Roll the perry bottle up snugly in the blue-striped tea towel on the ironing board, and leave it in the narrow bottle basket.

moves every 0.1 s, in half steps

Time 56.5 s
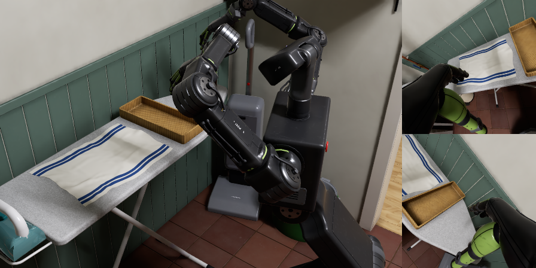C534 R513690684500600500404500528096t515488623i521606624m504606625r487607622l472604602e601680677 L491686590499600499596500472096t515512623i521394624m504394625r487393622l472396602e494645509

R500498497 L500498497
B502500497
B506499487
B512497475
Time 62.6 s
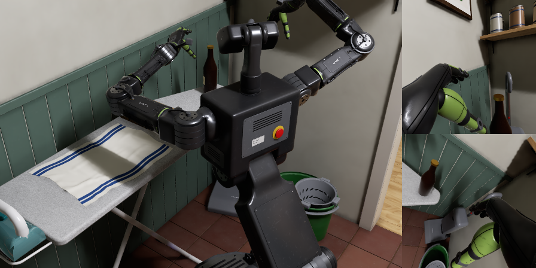C534 R576690726500600500443500582096t515488623i521606624m504606625r487607622l472604602e641680665 L488706727557557560525557422096t515512623i521394624m504394625r487393622l472396602e429707614

L468578496452476445500e500530498
L475566494458480453500e500522498
L480556491464484462500
L486544490472486472500
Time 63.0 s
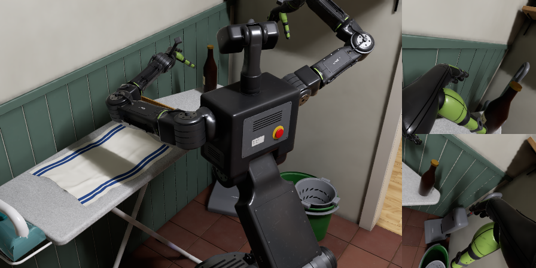C534 R576691725500600500443500582096t515488623i521606624m504606625r487607622l472604602e641680665 L482722726568552551552514416096t515512623i521394624m504394625r487393622l472396602e428713612

L490530491480490481500
L496518493489494487500
L497506495
hold
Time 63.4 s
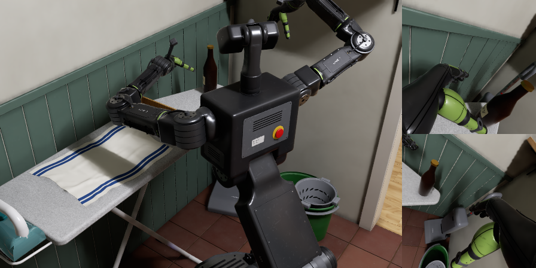C534 R576690725500600500443500582096t515488623i521606624m504606625r487607622l472604602e641680665 L481727725571550550557500418096t515512623i521394624m504394625r487393622l472396602e428716612

hold
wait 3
L499494496
L499494494
hold
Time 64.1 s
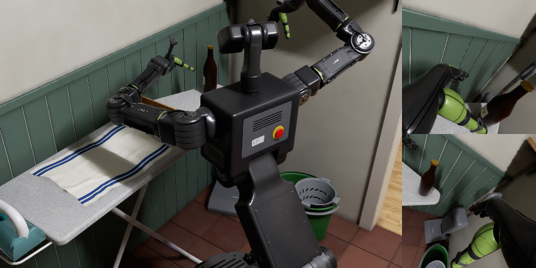C534 R576690725500600500443500582096t515488623i521606624m504606625r487607622l472604602e641680665 L481726725571550550557500418096t515512623i521394624m504394625r487393622l472396602e428715612

hold
L526516513
L551536527e538518536
L562544532
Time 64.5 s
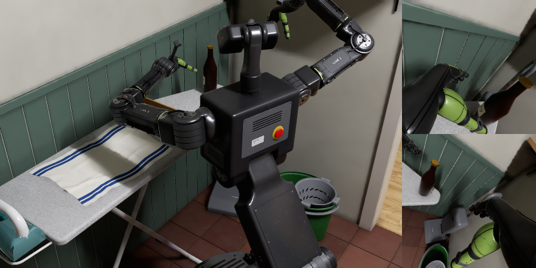C534 R576690725500600500443500582096t515488623i521606624m504606625r487607622l472604602e641680665 L486730728571550549557500418096t515512623i521394624m504394625r487393622l472396602e432718615

L560542531
L561542529500498500500
L559540529t500496501i500504501m500505500r500505500l500503502
L557538528t500492502m500502500e557516535
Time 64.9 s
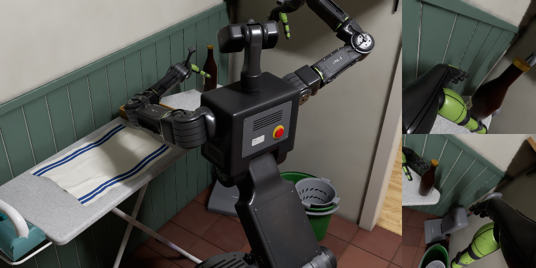C534 R577690726500600500443500582096t515488623i521606624m504606625r487607622l472604602e641680665 L500740735571550550557500418096t515511623i521395625m504395625r488394622l472396603e444724623

L553534529500500500500t500497501m500504500e553500534
L541526525e546494530
L531518518e536496519
L515508508
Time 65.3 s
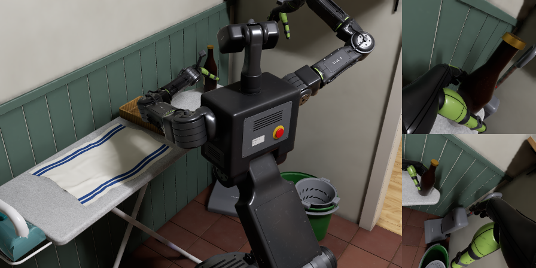C534 R577691726500600500443500582096t515488623i521606624m504606625r487607622l472604602e641680665 L509747741571550549557500418095t515508624i521398625m504399625r488398622l472399604e453724629

hold
hold
Lt500496500i500506500m500505500r500505500l500504502
hold
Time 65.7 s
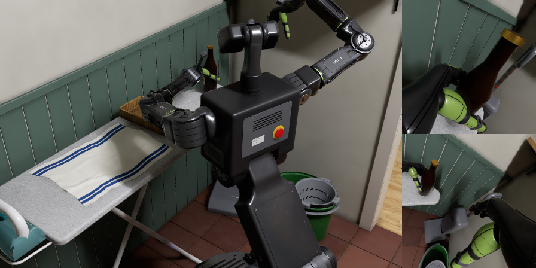C534 R576690725500600500443500582096t515488623i521606624m504606625r487607622l472604602e641680665 L510747742571550550557500418092t515507625i521400625m504400625r488399622l472400604e454724629

Lt500496500i500505500m500505500r500505500
Lt500496500i500505500m500505500r500505500l500502501
Lt500495500i500505500m500505500r500505500l500502501
L501496496i500505500m500505500r500505500l501502501
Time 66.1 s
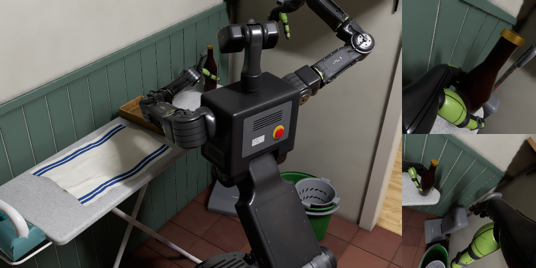C534 R577691725500600500443500582096t515488623i521606624m504606625r487607622l472604602e641680665 L510747742571550550557500418079t515501625i521408625m504407625r488407622l472403606e454724629

Lt500496500i500505500m500505500r500505500l501504502
Lt500496500i500505500m500505500r500505500l500504502
Lt500496500i500505500m500505500r500505500l500504502
Lt500496500i500505500m500505500r500505500l500504501
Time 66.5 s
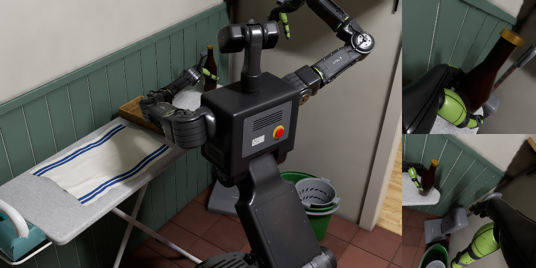C534 R576690725500600500443500582096t515488623i521606624m504606625r487607622l472604602e641680665 L510747742571550550557500418068t515496625i521414625m504413625r488413622l472408608e454724629

Lt500496500i500505500m500505500r500505500l500505501
Lt500496500i501500500m500505500r500505500l500506500
Lt500496500i500499500m500499500r499500500l500506500
Lt500496500r500499500l500505500
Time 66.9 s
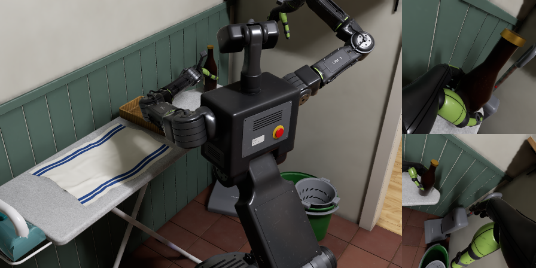C534 R576691726500600500443500582096t515488623i521606624m504606625r487607622l472604602e641680665 L510747742571550550557500418061t515491625i521416625m504416625r487416622l473416609e454724629

Lt500496500l500505500
Lt500496500l500505500
Lt500496500l500505500
Lt500494500i500504500m500502500l500497500
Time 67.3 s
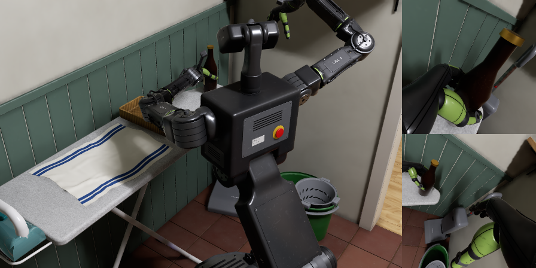C534 R577690725500600500443500582096t515488623i521606624m504606625r487607622l472604602e641680665 L510747742571550550557500418059t515488625i521415625m504414625r488415622l472422609e454724629

Lt501481497i500511499m500506499r500503500
Lt502468493i500518498m500510498r500505500
Lt503465491i499519498m500510498r500506500
Lt503464490i499520497m500512498l500502500
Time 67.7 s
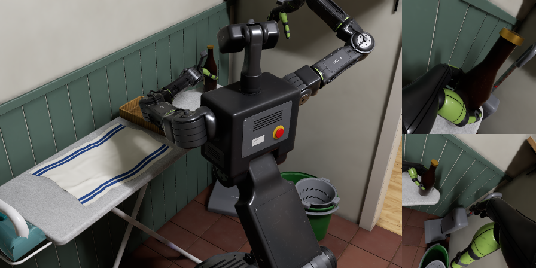C534 R577691725500600500443500582096t515488623i521606624m504606625r487607622l472604602e641680665 L510747742571550550557500418055t515486624i521417625m504415625r487415622l472418609e454724629

Li499520497
Lm500512498l500502500
hold
L499492498
L499460498e494462507
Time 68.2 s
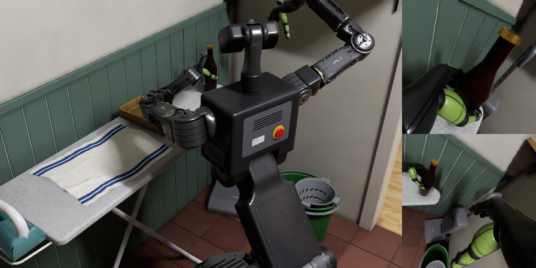C534 R577691725500600500443500582096t515488623i521606624m504606625r487607622l472604602e641680665 L510747742571550550557500418054t516485624i521417625m504415625r487415622l472420609e454724629

L499424498e489436510
L501402496e492436508
L499410494e496442507
L499440494
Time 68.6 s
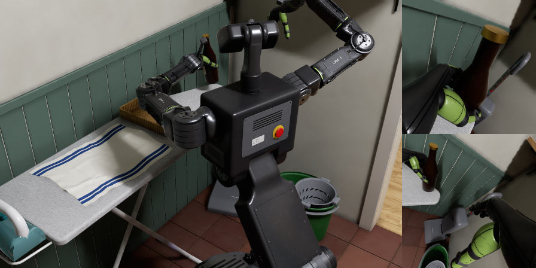C534 R576691726500600500443500582096t515488623i521606624m504606625r487607622l472604602e641680665 L510731742571550550557500418053t515485624i521419625m503415625r487416622l472420609e452711631

hold
hold
hold
Lt502465490m502513498r501506499 B500501501
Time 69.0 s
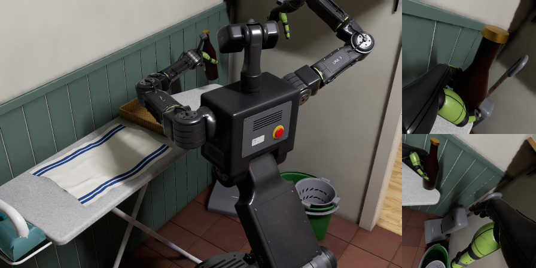C534 R576691726500600500443500582096t515488623i521606624m504606625r487607622l472604602e641680665 L510729742571550550557500418053t516485624i521419625m503415625r487416622l472420609e451710631

B497507505
B492518512
B487531521
B483542529
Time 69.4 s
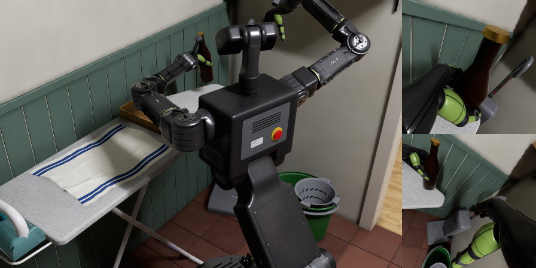C534 R568691721499600499440500580096t515488623i521606624m504606625r487607622l472604602e634680661 L501729735569551552560500420053t515485624i521419625m503415625r487416622l472420609e445710620

B479550534
B477555537
B476555538
B477552536
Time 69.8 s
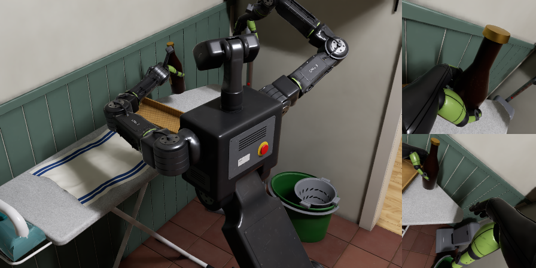C534 R538690700500600500431500573096t515488623i521606624m504606625r487607622l472604602e612680650 L470728706563550560569500427053t515485624i521419625m503415625r487416622l472420609e429710588

L508496501 B480547532
B484539526
B488527519
B494515511
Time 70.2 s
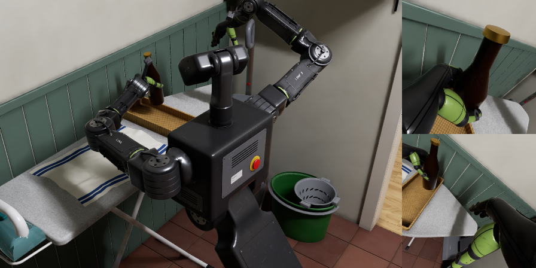C534 R519690683500600500426500567096t515488623i521606624m504606625r487607622l472604602e597681640 L451728684558550565574500433053t515485624i521419625m503415625r487416622l472420609e420710564

hold
hold
Lt501465490
hold
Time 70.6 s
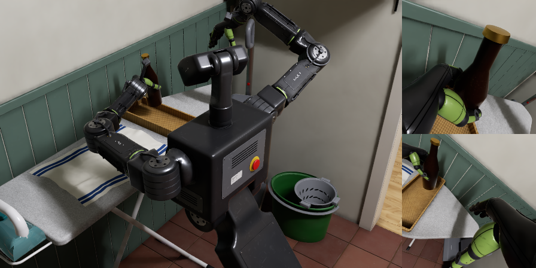C534 R519691684500600499425500566096t515488623i521606624m504606625r487607622l472604602e596681639 L450729684557551564575500434053t515485624i521419625m503415625r487416622l472420609e419710562

hold
hold
hold
hold
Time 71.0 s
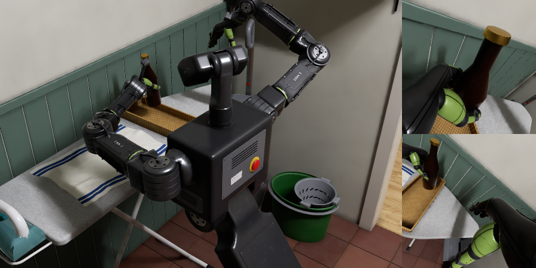C534 R518690683500600500425500566096t515488623i521606624m504606625r487607622l472604602e596680639 L450728683557550565575500434053t514485624i521419625m503415625r487415622l472420609e419710562

hold
hold
L487496464498510517500
L474500433499520533500
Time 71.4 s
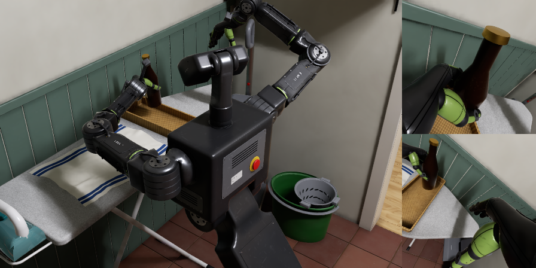C534 R519691684500600500425500566096t515488623i521606624m504606625r487607622l472604602e596680639 L450729681557554563573503431053t514485624i521419625m503415625r487415622l472420609e417709560

L466504422498524539500
Re499502502 L469506425496526538500e455458448
L469506430495526540500e462450451
L469508430497526541500e467452451
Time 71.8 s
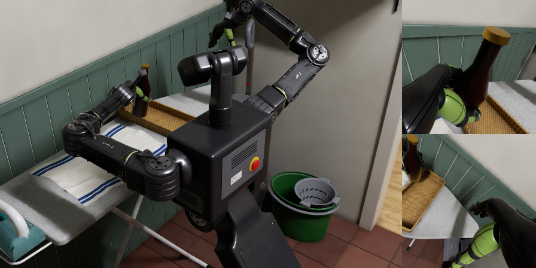C534 R518690683500600500425500566096t515488623i521606624m504606625r487607622l472604602e596680639 L443732667550568553558519421053t514485624i521419625m503415625r487415622l472420609e406702548

L470510433498526539500
L468512436496526538500t503464490m502513499
L471512442495526540500
L473510448495526540500
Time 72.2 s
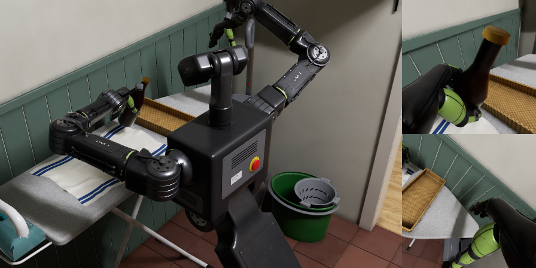C534 R518690683500600500425500566096t515488623i521606624m504606625r487607622l472604602e596681639 L434737652535584541531531410053t515485624i521419625m504416625r487416621l472420609e400693538

L476510451496526538500e498450474
L475510453498524539500e500452478
L475512453498524539500
L473514452496524538500
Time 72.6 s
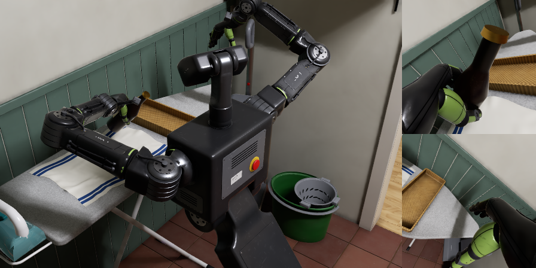C534 R519690683500600500425500566096t515488623i521606624m504606625r487607622l472604602e596681639 L428741642515593535503535406053t516486624i521419625m504416626r488416621l472420609e400684532

L473516452495524540500
L474516455497526541500
L472518454496526538500
L472520454496524538500e498488479
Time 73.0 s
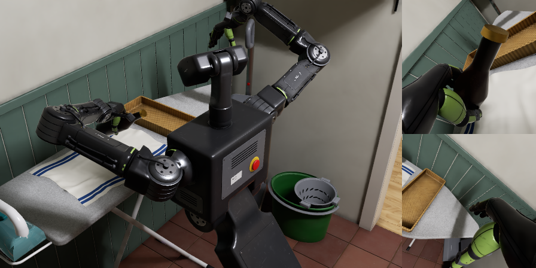C534 R518691683500600500425500566096t515488623i521606624m504606625r487607622l472604602e596681639 L420746632494595531476529407053t517486625i522419625m504416626r488416621l472420609e400677527

L472520454498524539500
L472520454498524539500
L471520456495524540500
L472522454495524540500
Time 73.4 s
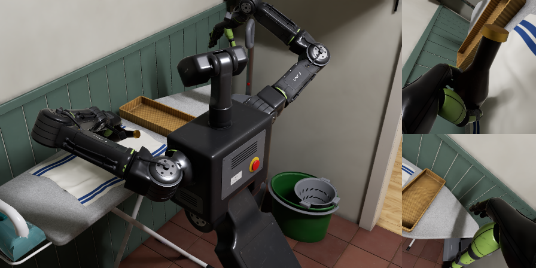C534 R518690683500600500425500566096t515488623i521606624m504606625r487607622l472604602e596681639 L413751623471590532452515414053t517486625i522419625m504416626r488417621l472420609e399676521

L471520456496524538500
L473520457497522537500
L483512471497514523500
L495500488499506506500t498464490i498518498m501512498r500506500
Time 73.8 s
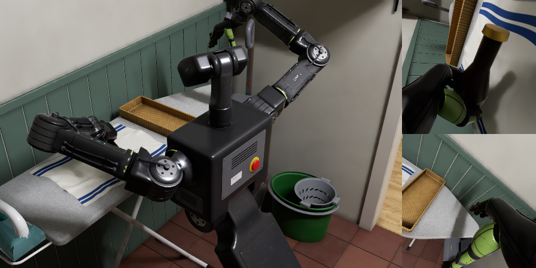C534 R518690683500600500425500566096t515488623i521606624m504606625r487607622l472604602e596681639 L406756615455582536437500422053t518486625i522419625m504416626r488417621l472420609e397676516

hold
hold
hold
hold
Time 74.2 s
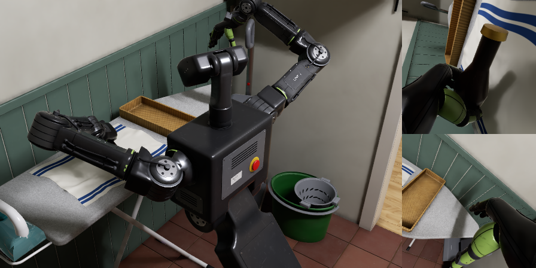C534 R519691683500600500425500566096t515488623i521606624m504606625r487607622l472604602e596681639 L407756615456582536437500423053t517486625i521419625m504416626r487417622l472420609e398675517

L504518497506500510500
L504538502513500518500
L498536499511498513500
L496518498508500506500t497464490
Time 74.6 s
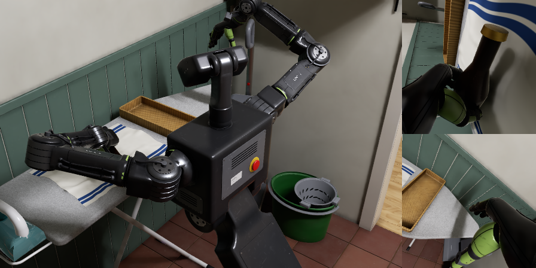C534 R518691683500600500425500566096t515488623i521606624m504606625r487607622l472604602e596681639 L407761616450576540437499423053t517486625i521419625m504416626r487417622l472420609e393691514

L502506496
hold
hold
hold
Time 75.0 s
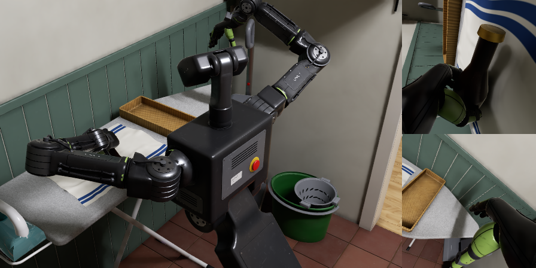C534 R519691683500600500425500566096t515488623i521606624m504606625r487607622l472604602e596681639 L407763616449575542436500423053t516486625i521419625m504416626r487417622l472420609e393694513

hold
hold
R502500496
R501506498500502500500
R503514499497504501500e504510502 L501496498
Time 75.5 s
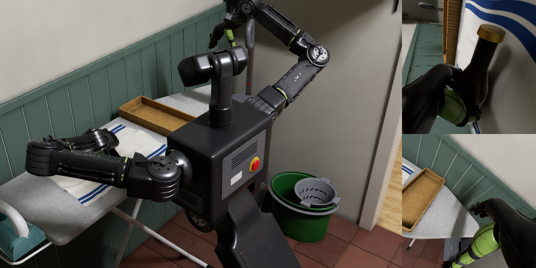C534 R519692683499600499426500567096t515488623i521606624m504606625r487607622l472604602e596681639 L407763616449575542437500423053t516486625i521419625m504416626r487417622l472420609e393694513

R502524501496504503500e505518503 Lt497464490
R500532500495506502500e504526505
R497540501492506503500e500530509
R492546498494506504500e503536508
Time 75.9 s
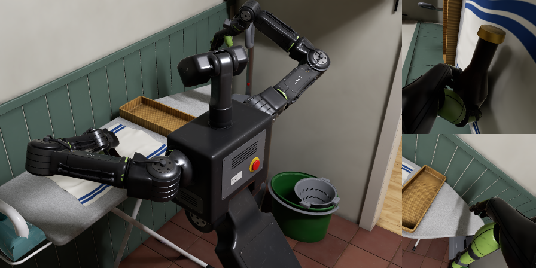C534 R518700684497600494429502570096t515488623i521606624m504606625r487607622l472604602e596687641 L407763616449575542437500423053t515486624i521419625m504416626r487417622l472420609e393694513

R485552494494506504500e499538511
R476556490492504503500e492542516
R467558485492502503500e487544520
R458558481492500503500e482544522
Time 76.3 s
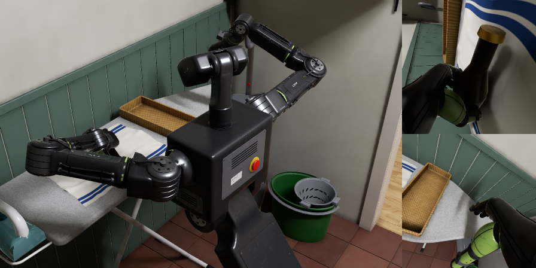C534 R511713682495599489430505571096t515488623i521606624m504606625r487607622l472604602e595696644 L407763616449575542436500423053t515486624i521419625m504416626r487417622l472420609e393694513

R448554473495496502500e474542525
R440554464497494501500e468540526
R433548459497492501500
R430540453499490502500e451544533
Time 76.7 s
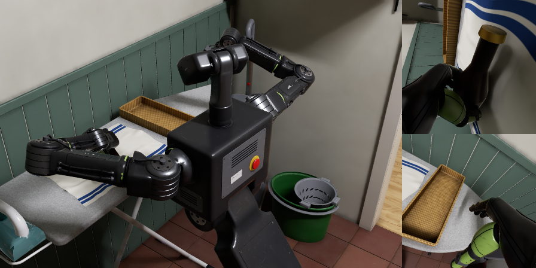C534 R497725674495599485426506567096t515488623i521606624m504606625r487607622l472604602e587707650 L406763616449575542436500423053t515486624i521419625m504416626r487417622l472420609e392694513

R430534448502490501500e462508525
R435524444504488500500e463490524
R437522443507486499500e456492525
R443520444507486499500e457496523
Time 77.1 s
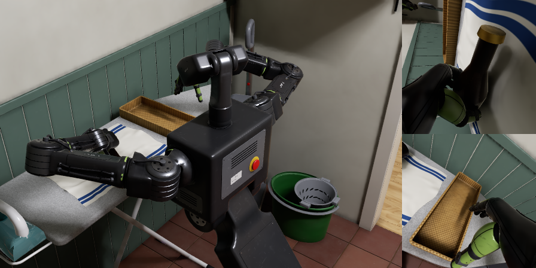C534 R483731662497599489420504560096t515488623i521606624m504606625r487607622l472604602e578707655 L406763616449575542437500423053t515486624i521419625m504416626r487416622l472420609e393694513

R451514446507486499500e456492520
R459510449508488497500e459488519
R465510455510488498500e460484516
R471508460509490500500e467486512
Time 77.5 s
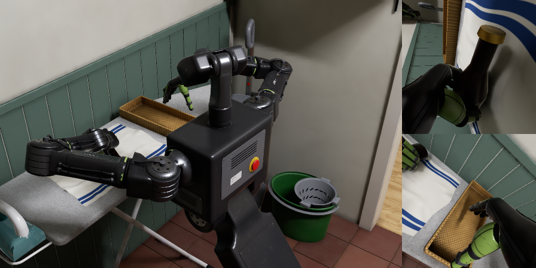C534 R474734653499600496415502552096t515488623i521606624m504606625r487607622l472604602e569705659 L406763616449575542436500423053t515486624i521419625m504416626r487416622l472420609e393694513

R479504467507492499500e472490510
R485502472505494498500e478490507 Le500498500
R490502479504496500500e487492504
R495500488e490496502
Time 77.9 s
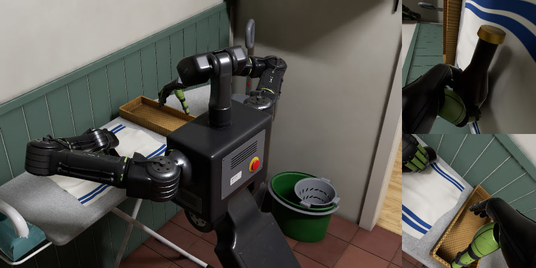C534 R470735648500600500413500549096t515488623i521606624m504606625r487607622l472604602e564702661 L406763616449575542436500423053t515486624i521419625m504416626r487416622l472420609e393694513

Re496496500
R502498496500498500500
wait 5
R502496496
hold
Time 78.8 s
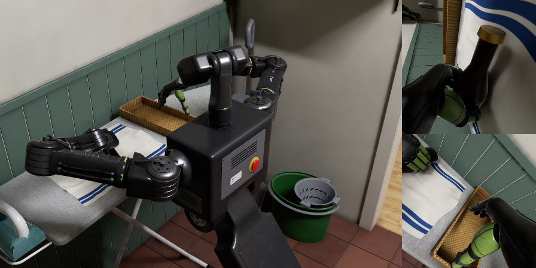C534 R471735648500600500412500548096t515488623i521606624m504606625r487607622l472604602e564702661 L406763616449575542436500423053t515486624i521419625m504416626r487416622l472420609e393694513

R500496496
hold
hold
R498508495t500509501i500491501m500491500r500491500l500493504 L501498498t498478496i499510499m501507499r501504499
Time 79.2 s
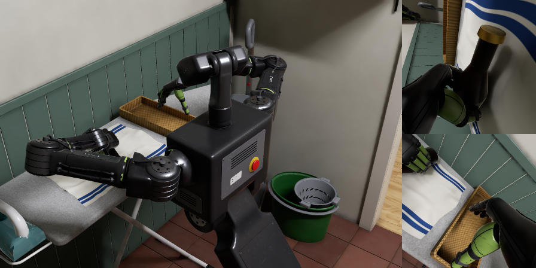C534 R470735647500600500412500548096t515488623i521605624m504606625r487606622l472604602e564702661 L406763616449575542436500423053t515486624i521419625m504416626r487416622l472420609e393694513

R496518491500496500500t500512501i500488501m500488500r500488500l500491505 L501496498t500496500i500502500m500501500r500501500
R493522487t500513501i500487501m500488500r500488500l501491504 Lt500502500i500498500m500498500r500498500l500498500
R491520486500496500500t500512500i500489500m500488500r500488500l501490504 Lt500503500i500496500m500496500r500496500l500496500
R491516486500494500500t500512500i500489500m500488500r500488500l500492502 L499494497t499509499i500492500m500492500r500492500l500491500
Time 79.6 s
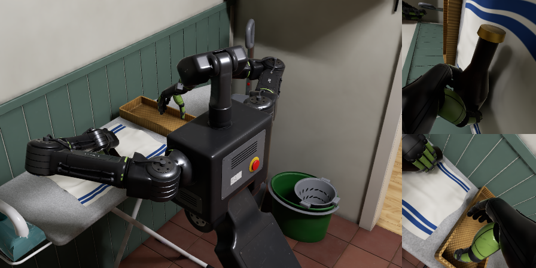C534 R469740645500600499411500545069t515505624i521588626m504589625r488590622l473592608e563703661 L406763616449575542436500423060t515489625i521416626m504413626r487413622l472417609e393694513

R493514487502492501500t500512500i500490500m500488500r500488500l500484502 Lt499516499i500485500m500488500r500488500l500487498
R492512489502490501500t500512500i500489500m500488500r500488500 L502498496t500511500i500491500m500494500r500494500
R492510489500490500500t500504500i500498500m500499500r500495500l500495500 L504492497t500505500i500497500m500499500
R492510489500492500500t501517498i500491499m500496499r500495500l500498500 L504462497t500499500
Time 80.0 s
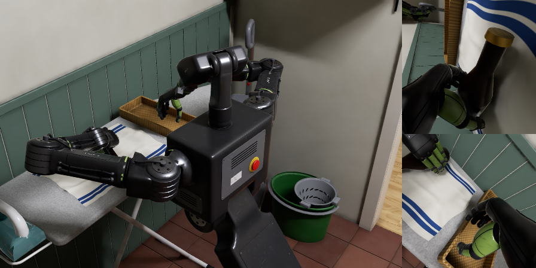C534 R467743643500600500408500539048t515516624i521579626m504580625r488578622l472579610e561705662 L407761616449575542436500423082t515502624i521406626m504405626r487406622l472406607e393693513

R493510487500492500500t500502500i500496500m500496500 L507434499499498497500t500493500i500504500m500505500r500504500l500505502
R493510487500492500500t500504500i500496500m500497500 L511432510499490493500t500487500i500511499m500511499r500511500l500511502
R492510489500492500500t501516496i500489498m500493499 L510446523497482487500t500487500m500511499r500511500l500511502
R492510489500492500500t500498500i500501500m500499500 L509468536498470479500t500488500i500511500m500512500r500511500l500512500
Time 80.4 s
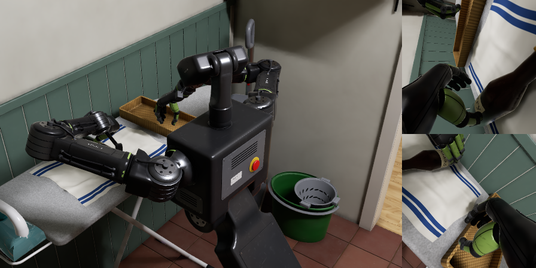C534 R465746641500600500406500533025t516530623i521568625m504573625r488575622l472577610e559706662 L408748620450579536445503417058t515489624i521416625m504417625r487416622l472417610e395682515

R492510489500494500500i500503500 L507484544499460472500t500499500i500503500m500504500l500503500
R492510489500494500500 L506494546498456470500t500492500i500506500m500502500r500506500l500502500e512508556
R493510487500494500500 L506494546498456470500t500498500i500505500m500505500r500505500l500502500e517502558
R493508487502494501500t500498500 L507496547498456470500t500496500m500505500
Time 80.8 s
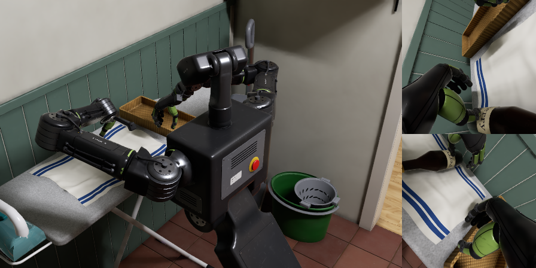C534 R463748639500600500404500529039t515520624i521574625m504574625r488575622l472577610e558707662 L410748630461590519477510403045t515483624i521423625m504423625r488424622l472422610e398683527

R493508487502494501500 L507496548498456470500t500498500i500503500m500504500
R491510486500494500500 L505498547498456470500t501487498i500506499m500502499
R490510488500494500500 L506500546498456470500t500498500i500501500m500501500
R490508488500494500500 L505502543498456470500t500491499i500505500m500504500
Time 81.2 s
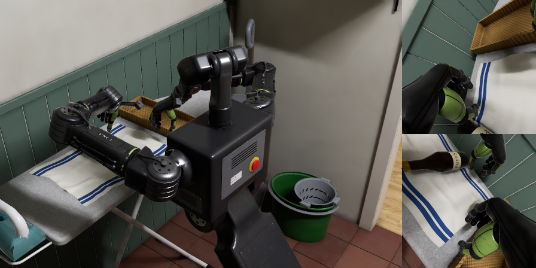C534 R461751637500600500403500524040t515519624i521574625m504574625r488575622l472577610e555708663 L412749640479598506513509401035t515477624i521427625m504426625r488425622l472423610e403686540

R491508486500492500500 L506506541498456470500t499505501i500498501m500500501e529516553
R491510486500492500500 L504508540498456470500e532518552
R493510487500494500500 L506512541499458472500i500497500e534522551
L511522544501462485500
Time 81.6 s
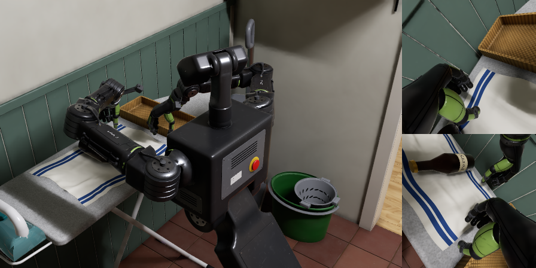C534 R459753635501600500402501519040t515519624i521574625m504574625r488575622l472577610e553710663 L414752650500600500546500411039t515480624i521426625m504426626r488425622l472423610e410690551

L516532547502464496500
L517538545500466500500e554552561
L516540540499470502500e554564553
Re500496500 L510528521501482503500e535542532
